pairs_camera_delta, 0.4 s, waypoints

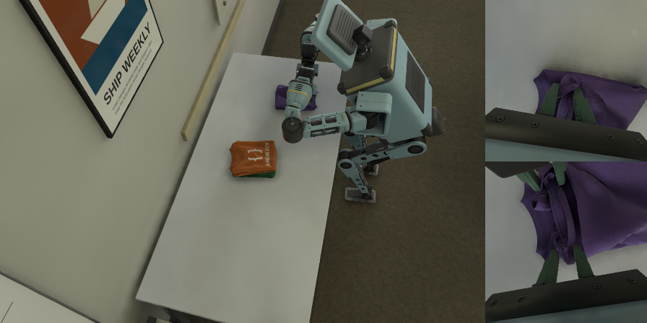R 344 -409 2146, 5 73 68, -98 -8 17, 27. L 326 -309 2082, 10 51 85, -98 -10 18, 27. Base. Camera 1638, -10 -55 -83

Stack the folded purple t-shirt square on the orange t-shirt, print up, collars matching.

R: position x=+24 y=+2 z=-4 rotation rx=+0.0 ry=+0.0 rz=+0.0 grip=-5 | L: position x=+24 y=+3 z=-4 rotation rx=-0.1 ry=+0.1 rz=+0.0 grip=-7 | base forward=+0 left=+0 turn_left=+0.0
